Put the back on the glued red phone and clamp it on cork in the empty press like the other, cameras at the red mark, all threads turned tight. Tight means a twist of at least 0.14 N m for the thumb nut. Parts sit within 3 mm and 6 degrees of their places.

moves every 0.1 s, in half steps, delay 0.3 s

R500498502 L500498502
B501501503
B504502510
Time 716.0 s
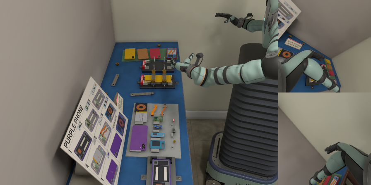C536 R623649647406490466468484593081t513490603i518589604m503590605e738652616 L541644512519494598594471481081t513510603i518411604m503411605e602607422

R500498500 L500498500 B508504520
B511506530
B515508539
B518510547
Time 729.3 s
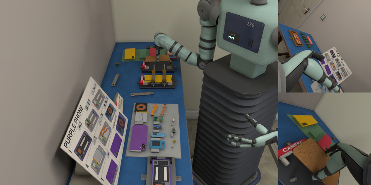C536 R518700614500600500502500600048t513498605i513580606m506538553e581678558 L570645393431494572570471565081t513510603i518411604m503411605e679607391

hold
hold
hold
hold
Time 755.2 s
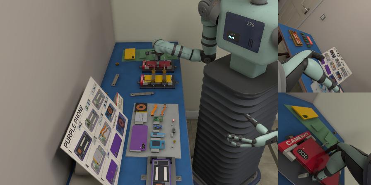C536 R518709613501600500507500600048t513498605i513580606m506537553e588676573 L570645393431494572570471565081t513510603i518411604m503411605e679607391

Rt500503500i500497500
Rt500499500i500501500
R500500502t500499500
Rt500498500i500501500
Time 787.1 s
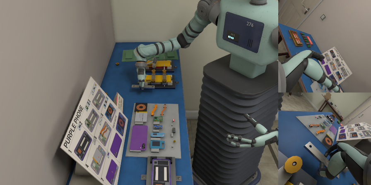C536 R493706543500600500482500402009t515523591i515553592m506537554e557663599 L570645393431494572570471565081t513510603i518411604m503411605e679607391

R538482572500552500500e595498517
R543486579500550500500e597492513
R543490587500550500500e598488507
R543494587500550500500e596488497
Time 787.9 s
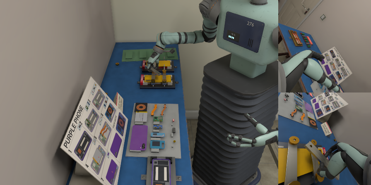C536 R509698574500600499417499444009t515523591i515553592m506537553e595659607 L570644394431494572570471565081t513510603i518411604m503411605e679607391

R546502594500544500500e563484475
R545504589500546498500e556478483
R541508580500546498500e544476492
R531512564502538500500e533486488
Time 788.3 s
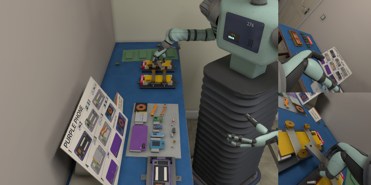C536 R519699594499600499403499475009t515523591i515553592m506537553e612656604 L570645393431494572570471565081t513510603i518411604m503411605e679607391

R521514544502522500500e519496485
R512512524500510498500
hold
hold
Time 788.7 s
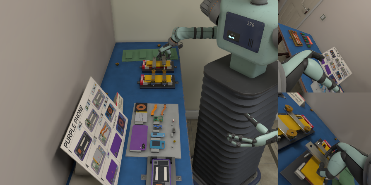C536 R528701610499600500400499505009t515523591i515553592m506537553e622652601 L570644394431494572570471565081t513510603i518411604m503411605e679607391

R498498500502500500500
hold
hold
R496504499498496502500
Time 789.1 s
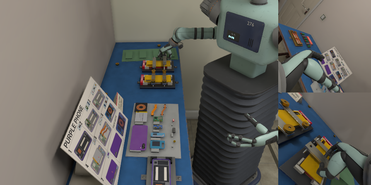C536 R529702612500600500400500508009t515523591i515553592m506537553e623651600 L570645394431494572570471565081t513510603i518411604m503411605e679607391

R492510501495494503500
R494514501
R498514500
R500512500
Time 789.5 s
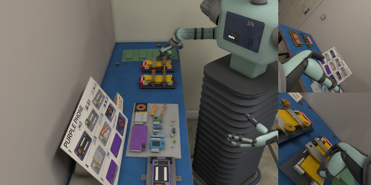C536 R528703612499600499400499506009t515523591i515553592m506537553e623652600 L570645393431494572570471565081t513510603i518411604m503411605e679607391

R500512500
R498514500
R498512500
R500506500498500500500
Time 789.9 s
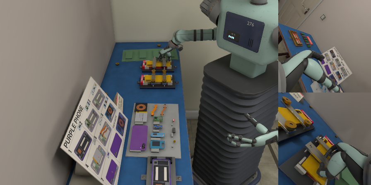C536 R528707612498600498400498505009t515523591i515553592m506537553e622652600 L570644394431494572570471565081t513510603i518411604m503411605e679607391

hold
hold
hold
hold
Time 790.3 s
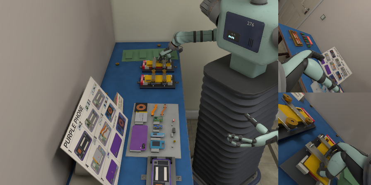C536 R528709612498600498400498505009t515523591i515553592m506537553e622653599 L570644394431494572570471565081t513510603i518411604m503411605e679607391

R498500502
hold
R498500500
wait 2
R498502500t500508497i502490495m500501500
Rt500503499i501497499m500501500
Rt500499500i500501500m500499500
R498500500t500498500m500499500
Rt500497500i500502500
R498496502t500497500i500503500
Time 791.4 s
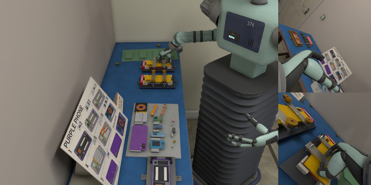C536 R528709612498600498400498505010t515523591i515554592m506538553e622653599 L570645393431494572570471565081t513510603i518411604m503411605e679607391

R498490502t499494501i499507500m500500501
R500480500t499495500i499507500m500500505
R500466500t499497500m500500506
R500456502
R498462502m500500505
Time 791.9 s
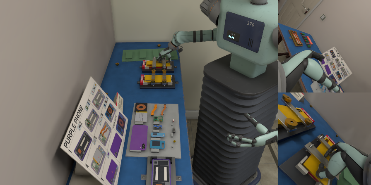C536 R528708612498600498400498505016t514519591i515558592m506537553e622653599 L570645394431494572570471565081t513510603i518411604m503411605e679607391

R498472500
hold
R498494500
Re499506496
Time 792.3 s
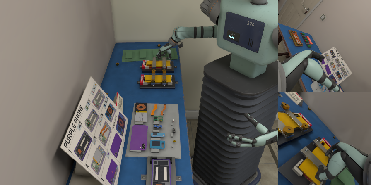C536 R528701612498600498400498505021t513516591i514562592m506537560e623650602 L570644393431494572570471565081t513510603i518411604m503411605e679607391

hold
hold
hold
Rt500499503i500503504m499500504
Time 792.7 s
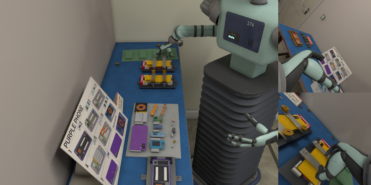C536 R528699612498600498400498505021t513516591i514563592m506536562e623649603 L570644394431494572570471565081t513510603i518411604m503411605e679607391

Rt501492510i501511511m499504519
Rt502482513i503520512m499524537
Rt500477509i505521507m499546537
Rt500482503i505512502m499544524
Rt498491500i504504501m502532507
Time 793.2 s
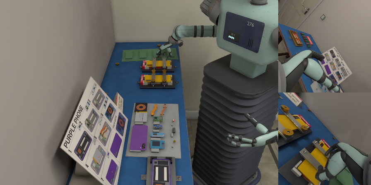C536 R528699612498600498400498505025t514514595i514567597m505536568e623650602 L570644394431494572570471565081t513510603i518411604m503411605e679607391

Rt499496499i502503500m502515500
hold
hold
R490492490t500506501i500497501m500498500
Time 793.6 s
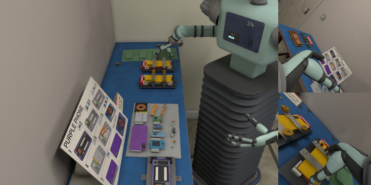C536 R528699612498600498400498505081t514491604i519587605m504582606e623650602 L570644394431494572570471565081t513510603i518411604m503411605e679607391

R476486473502498500500t500512501i500492501m500492500
R460486452502496500500t500515501i500489501m500488500
R445488433502494502500t499513500i500488500m500489500
R434492423504492503500t499512500i500489500m500488500e440548483
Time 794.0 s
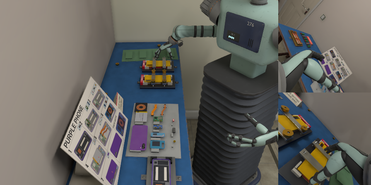C536 R527698611498600498400498505081t513491604i520589604m506589605e623650602 L570644394431494572570471565081t513510603i518411604m503411605e679607391

R431494419504490503500t500512500i500489500m500488500e431552478
R431496417502490502500i500489500m500488500e428550473
R433498417502492502500t500505500i500501500m500500499
R431496417504490503500t500510498i500498499m500498499
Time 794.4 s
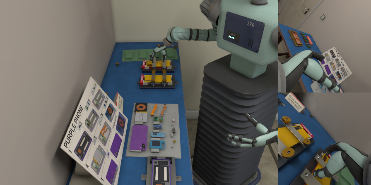C536 R516696598497600500400497501054t513508605i520574606m505575605e613658600 L570644394431494572570471565081t513510603i518411604m503411605e679607391

R431496417506488503500t500501500i500496500m500496500
R433498419505488505500t500504499i500494499m500494499
R433498419503486505500t500496500i500499500m500499500
R433498419503486505500t500497500i500498500m500499500
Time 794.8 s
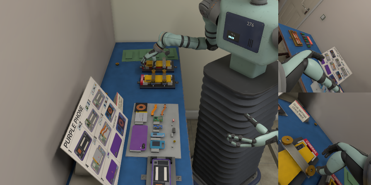C536 R501696579495600502400496494038t513517604i520568605m505568605e596668594 L570645393431494572570471565081t513510603i518411604m503411605e679607391

R435496419503488505500t500497501
R435496419503488505500
R435498419503486507500
R435498419503486507500
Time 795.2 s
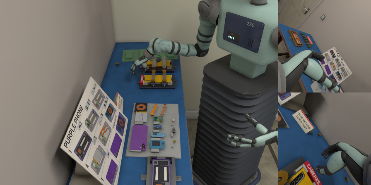C536 R485696561492600505402493483033t513518604i520564605m505563605e578673586 L570645393431494572570471565081t513510603i518411604m503411605e679607391

R435496419503488505500
R433496419503488507500
R433498419503488507500
R435498419501488504500
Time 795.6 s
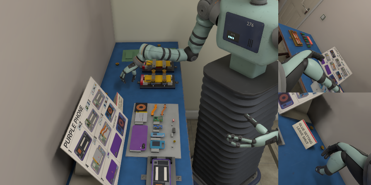C536 R470696542488599507404490473033t513517605i520562605m505562605e562674576 L570645393431494572570471565081t513510603i518411604m503411605e679607391

R435500419501490504500
R437506422501490506500
R437512422501488506500
R442520427499488504500
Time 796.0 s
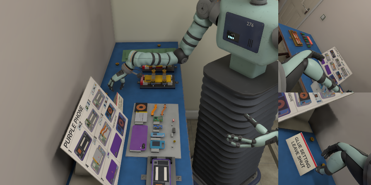C536 R455696524484598509407488465033t513517605i520562605m505562605e546670564 L570645393431494572570471565081t513510603i518411604m503411605e679607391

R448528438499492504500
R466532462499496504500
R485530483
R497518495500498502500
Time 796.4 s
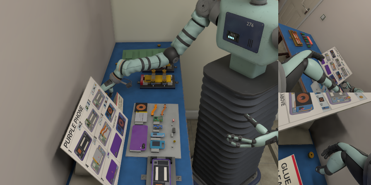C536 R441699506480598509411486457033t513517605i520562605m505562605e532662552 L570645393431494572570471565081t513510603i518411604m503411605e679607391

hold
R503498505498500500500
hold
R500498502
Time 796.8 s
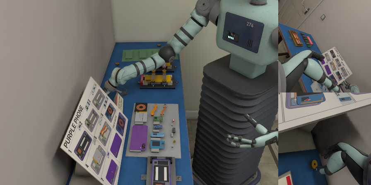C536 R436705500478597509412485455033t513517605i520562605m505562605e527657546 L570645393431494572570471565081t513510603i518411604m503411605e679607391

hold
hold
hold
hold
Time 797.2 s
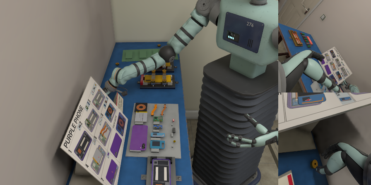C536 R436705500478597509412484455033t513517605i520562605m505562605e527657546 L570645393431494572570471565081t513510603i518411604m503411605e679607391

R504496503
hold
hold
R501498504
hold
